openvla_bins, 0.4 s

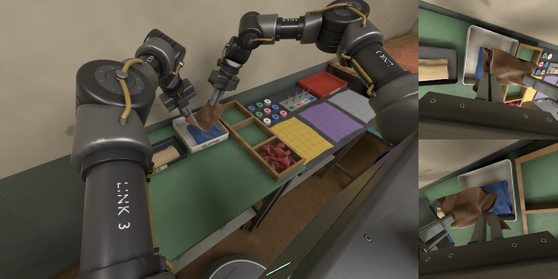R 19 -150 757, -38 74 56, 78 -6 62, 9. L -83 -108 712, 22 42 88, 82 -56 7, 3. Base. Camera 615, 5 -67 -74

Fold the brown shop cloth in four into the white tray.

127 128 129 128 128 128 12 128 128 128 128 128 128 0 128 128 128
